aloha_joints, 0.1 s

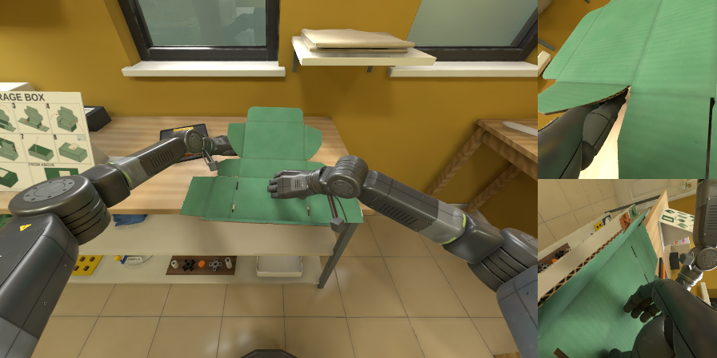R joints 71 39 -67 104 65 -50 -43, 561 -56 825, 58 3 -81, -3 100 1, 51, tips 15 14 124, 19 80 124, 4 80 125, -12 80 122, -28 82 109. L joints 89 24 -90 47 104 -31 -42, 760 150 795, 34 1 -94, -62 75 -22, 27, tips 55 -104 75, 26 -141 100, 5 -151 106, -18 -145 97, -39 -120 88. Torso joints 190. Base. Head 0 35. Camera 157 1 1277, 72 0 -69, 0 -100 0
[1.552, 0.416, -1.573, 0.820, 1.809, -0.535, -0.726, 0.28, 0.055, -0.104, 0.075, 0.026, -0.141, 0.100, 0.005, -0.151, 0.106, -0.018, -0.145, 0.097, -0.039, -0.120, 0.088, 1.240, 0.676, -1.161, 1.824, 1.134, -0.872, -0.743, 0.53, 0.015, 0.014, 0.124, 0.019, 0.080, 0.124, 0.004, 0.080, 0.125, -0.012, 0.080, 0.122, -0.028, 0.082, 0.109, 0.190, 0.000, 0.000, 0.000, 0.002, 0.612]

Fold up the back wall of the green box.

[1.653, 0.501, -1.623, 0.999, 1.720, -0.567, -0.534, 0.28, 0.055, -0.104, 0.075, 0.027, -0.144, 0.096, 0.005, -0.154, 0.102, -0.018, -0.145, 0.097, -0.040, -0.123, 0.085, 1.229, 0.671, -1.175, 1.805, 1.123, -0.870, -0.750, 0.53, 0.015, 0.014, 0.124, 0.021, 0.080, 0.125, 0.004, 0.080, 0.125, -0.012, 0.080, 0.122, -0.028, 0.082, 0.109, 0.189, 0.000, 0.000, 0.000, 0.001, 0.612]
